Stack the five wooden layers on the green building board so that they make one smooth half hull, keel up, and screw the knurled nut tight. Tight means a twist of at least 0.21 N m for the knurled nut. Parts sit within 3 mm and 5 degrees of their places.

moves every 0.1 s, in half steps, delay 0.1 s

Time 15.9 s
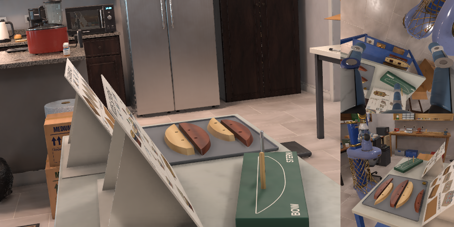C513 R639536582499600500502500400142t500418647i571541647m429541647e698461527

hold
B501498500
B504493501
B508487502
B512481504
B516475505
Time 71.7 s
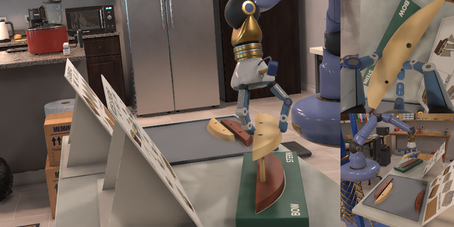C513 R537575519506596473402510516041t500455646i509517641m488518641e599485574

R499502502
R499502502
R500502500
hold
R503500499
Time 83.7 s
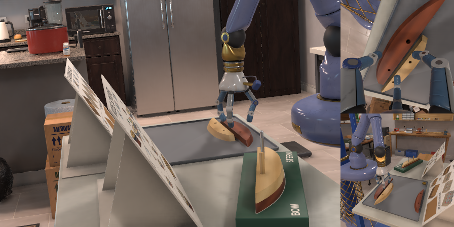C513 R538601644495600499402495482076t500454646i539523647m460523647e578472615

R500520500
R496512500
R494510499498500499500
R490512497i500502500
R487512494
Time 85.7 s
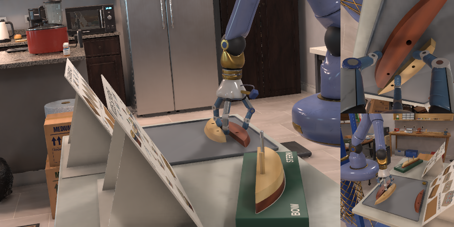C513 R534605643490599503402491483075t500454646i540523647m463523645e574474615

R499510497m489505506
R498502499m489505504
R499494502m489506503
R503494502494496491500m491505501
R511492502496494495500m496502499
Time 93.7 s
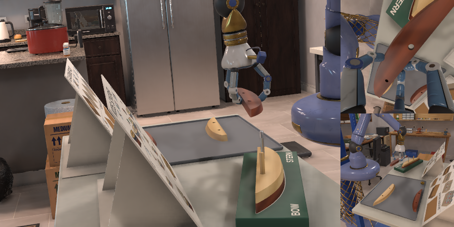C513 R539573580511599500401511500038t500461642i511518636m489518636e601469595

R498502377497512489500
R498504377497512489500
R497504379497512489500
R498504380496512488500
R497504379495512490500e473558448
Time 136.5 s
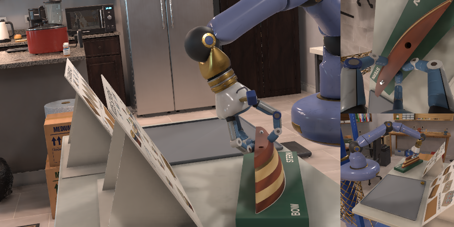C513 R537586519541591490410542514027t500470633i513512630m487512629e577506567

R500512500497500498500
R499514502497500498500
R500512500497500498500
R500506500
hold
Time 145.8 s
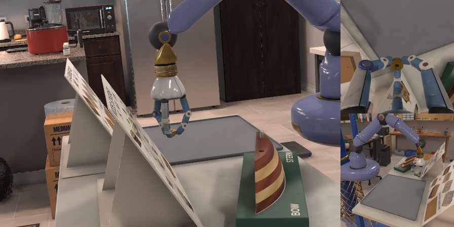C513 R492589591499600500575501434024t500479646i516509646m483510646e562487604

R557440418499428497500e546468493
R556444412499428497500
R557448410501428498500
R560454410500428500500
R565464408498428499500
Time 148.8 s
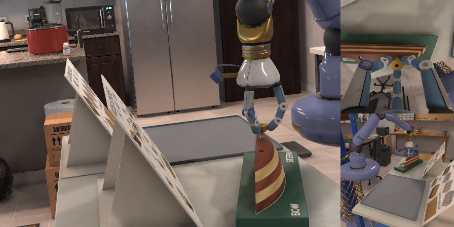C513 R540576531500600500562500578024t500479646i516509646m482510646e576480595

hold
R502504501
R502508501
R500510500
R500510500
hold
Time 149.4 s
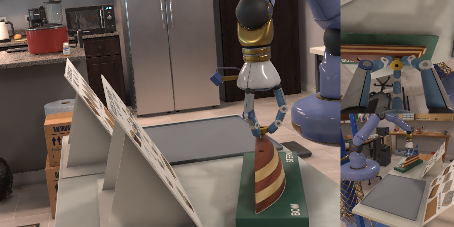C513 R540578531500600500562500578024t500479646i516509646m482510646e575481595

hold
R503502499500544500500
R503502499502590501500
R503502499502608501500
R503502499500610500500
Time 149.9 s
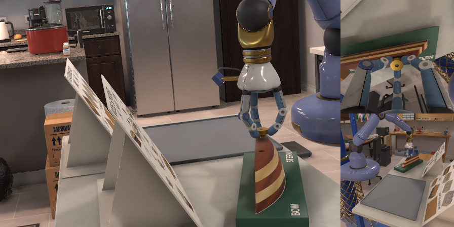C513 R540579531500600500584500554024t500480646i517509646m483510646e577480593

R503502499500610500500
R503502499503610499500
R503502499503610499500
R503502499500612500500
R503502499500612500500
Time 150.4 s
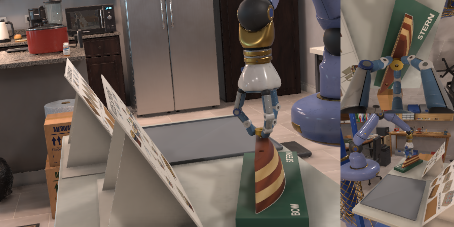C513 R540579531500600500590500456023t500480646i516508646m483510646e582479590

R503502499502610501500
R503502499503610499500t499514493i487493493m513488492
R501502498500610500500
R501502498500610500500
R501502498500610500500e524504480
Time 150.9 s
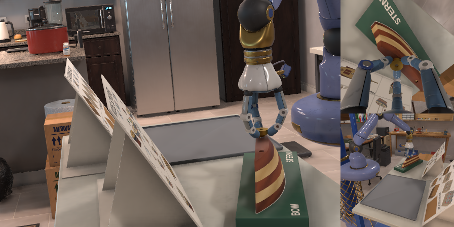C513 R540579530500600500508500400023t500479646i516509646m482510646e587480586

R501502498502610501500
R501500498502610501500
R500502500500608500500
R500502500500608500500t499514494i489492494m515489492
R500500500500610500500
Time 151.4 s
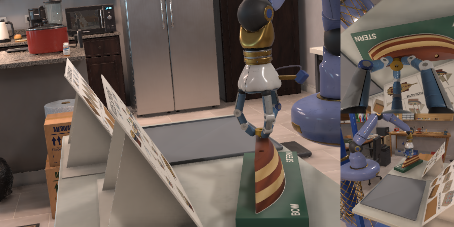C513 R540579530500600500419500442023t500480646i515509646m481510646e592481581

R500500500500610500500
R500502500502608501500
R500502500502608501500t499514493i488493494m515487491e526512476
R500500500500608500500
R500500500500610500500
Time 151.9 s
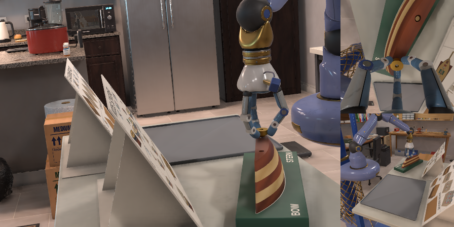C513 R540579530500600500413500549023t500480646i516509646m482511646e599483575

R500500500502610501500t499513494m514488492
R502500501502608501500
R502500501501608503500
R502500501502608501500t499513494m515487491
R502500501500608500500e525520475
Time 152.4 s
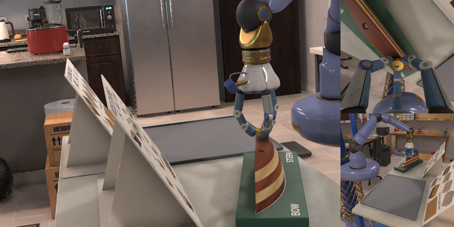C513 R540579530500600500487500599024t500480646i516509646m482511646e603486571

R502502501502610501500t499510496i491495496m511490494
R502500501502610501500t500503499i497498499m504496498
R502500501500600500500t500499500i500501500m499500500
R502502501500562500500i501501500m498500500
R500502500502522501500t500499500m498501500
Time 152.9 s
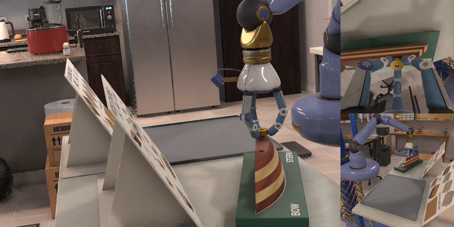C513 R540579531500600499577500564025t500479646i518509647m482511646e609491565

Rt500498500i501502500m497501500
R500500500500500500500t500495500i505504500m495502500
R500500500500494500500t500494500i506504500
R500500500500458500500t500496500i505503500
R501498498498416499500
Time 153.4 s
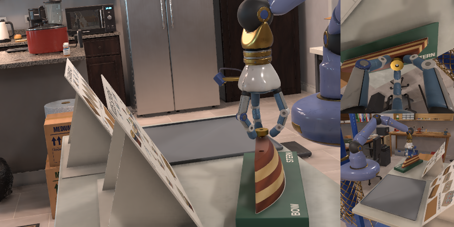C513 R540579531500600500582500557036t500474646i522513647m478513646e610492565

R500498500498396499500
R500500500500392500500
R500500500500392500500e482486517
R500498500498392499500
R502498501499392497500
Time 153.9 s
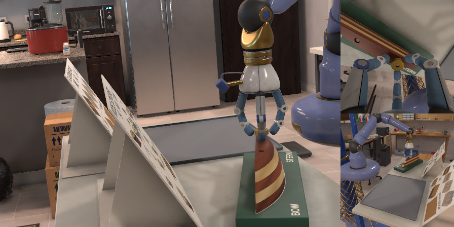C513 R540579530500600500505500600040t500472646i524514647m476514646e605487570

R500498500500390500500
R500500500498390499500
R502500501498392499500
R499500502498392499500e482492515
R500498500500392500500
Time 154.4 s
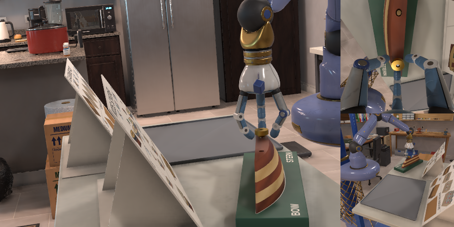C513 R540579530500600500417500555040t500472646i524514647m476514646e599483576

R500498500500392500500
R500500500499392497500
R500500500499392497500
R500500500498392499500
R500498500498392499500
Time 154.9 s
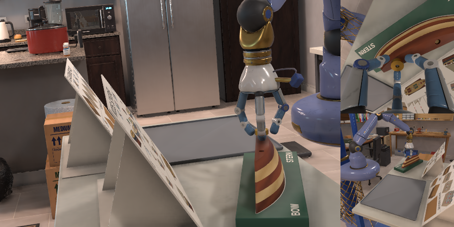C513 R540579530500600500410500457040t500472646i524514647m476514646e593481580

R499500502500392500500
R500500500500392500500e486498512
R500498500498392499500
R500498500498390499500
R499500502500390500500
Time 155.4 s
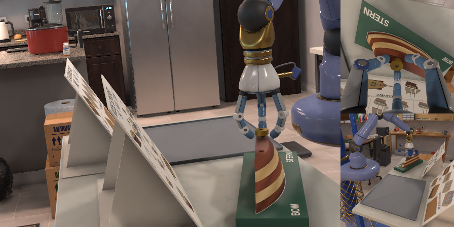C513 R540579530500600500490500400040t500472646i524514647m476514646e588480585

R500500500500392500500
R501500498501392498500
R502500501499392497500e484500511
R502500501498392499500
R500498500497392501500
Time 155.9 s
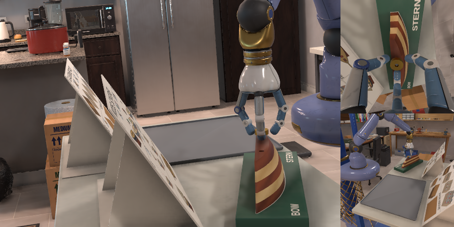C513 R540579530500600500586500449040t500472646i524514647m476514646e582480589

R499498502500392500500
R500500500500392500500
R500500500498392499500t500502500i498499500m501499500
R500500500498392499500t500505500i495497500m503498500
R500500500498396499500
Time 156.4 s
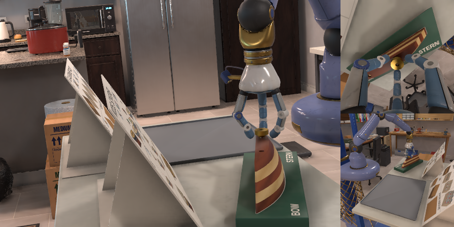C513 R540579530500600500592500538040t500472646i524514647m476514646e577480593

R500500500500432500500t500505500i495497500m504498500e491502506
R500498500500476500500t500505500i495497500m504498500
hold
Rt500501500i498499499m501499500
R500500500500506500500t500504498i492496496m505497498
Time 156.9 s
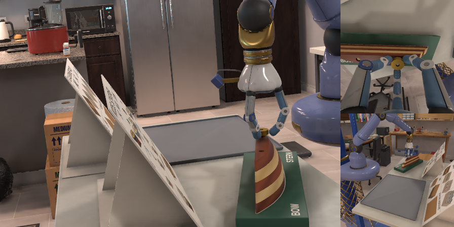C513 R540579530500600500562500579028t500479647i519511648m481511646e574481595

R502500501500540500500t500509496i486492493m510494495
R502500501500584500500t500513494i482489490m515492492
R502500501500604500500t500511495i485491492m511494494
R500500500502608501500t500512494i484490491m512493494
R500498500502610501500
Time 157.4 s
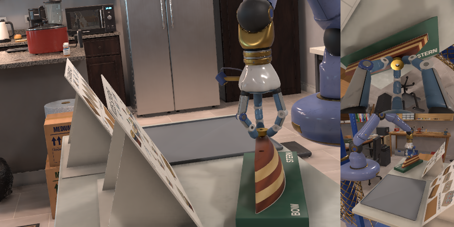C513 R540579530500600500596500528024t500480646i518510646m484509645e578480592

R502498501502610501500
R502500501500608500500
R502498501500608500500e525498482
R502498501502608501500
R502500501502608501500
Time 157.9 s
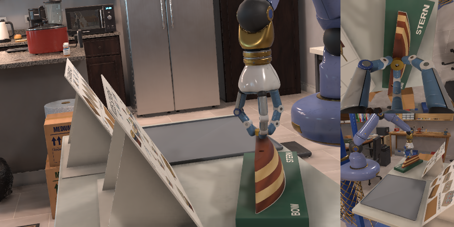C513 R540579530500600500580500440024t500480646i517510646m483509645e583480589

R502500501500610500500
R502498501500610500500
R503498499502608501500
R503500499502608501500
R503500499500608500500i486489492
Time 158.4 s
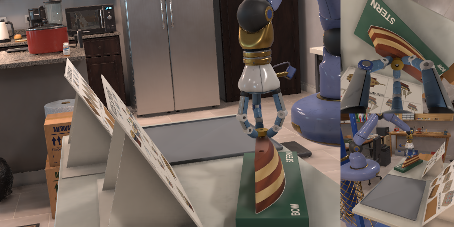C513 R540579530499600500479500402024t500480646i517510646m483509645e589480584

R503498499500608500500e523504481
R503498499500610500500
R503500499500610500500
R503500499500608500500
R503500499502608501500
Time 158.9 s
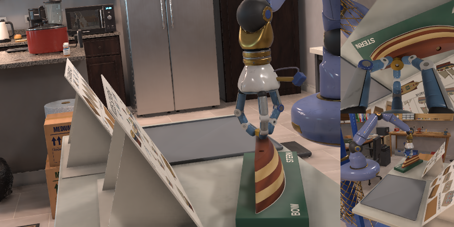C513 R540579531500600500409500459024t500480646i517510646m483509645e593481580

R503500499502608501500
R503498499500608500500e525510478
R501500498500608500500
R502500497502610501500
R501498498502610501500
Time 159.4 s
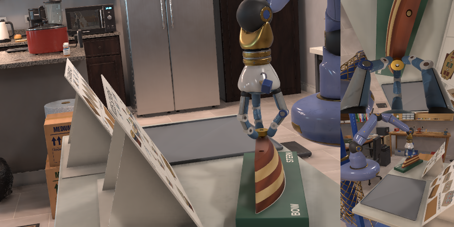C513 R540579531500600500424500565024t500480646i518510646m483509645e600484574

R501500498502608501500
R501500498499608502500
R501500498499608502500
R500500500502608501500e525520475
R500500500502608501500t500510496i488491494m509494495
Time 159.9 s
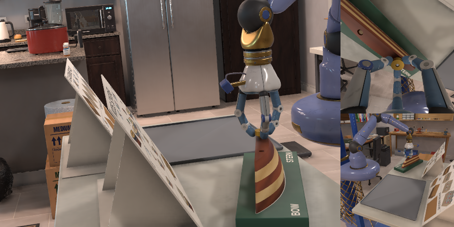C513 R540579530500600499506501600024t500480646i518510646m484510645e605486570

R500500500502608501500t500504498i495497498m504498498
R500498500500604500500t500499500i500501500m499500500
R498500499500568500500t500499500i501501500m499501500
R499500502500526500500t500498500i501501500m498501500
R499500502t500498500i501501500m498501500
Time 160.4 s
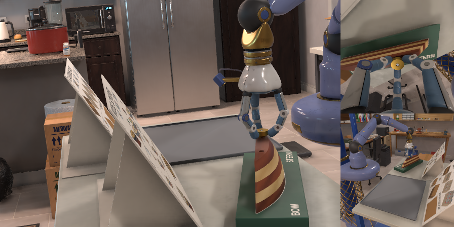C513 R540579530500600500582500557027t500478646i520511647m483510645e609491565

Rt500496500i504503500m495502500
R500500500500498500500t500495500m495502501
R500500500500466500500
R500500500500422500500m497502501
R501498503500398500500e485484517
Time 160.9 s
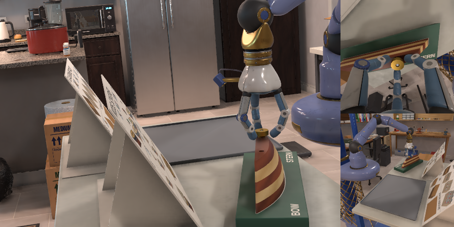C513 R540579530500600500577500564037t500473646i524514647m478513646e609491565

R500498500500392500500
R500500500498392499500
R500500500498392499500
R499498502500392500500
R502498501500390500500
